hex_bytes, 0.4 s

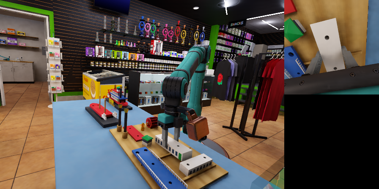R 138 302 530, 4 100 -6, 87 0 50, 49. Camera 344, 2 21 98, 100 -7 0

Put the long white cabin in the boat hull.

94D82768580C804A5BA80
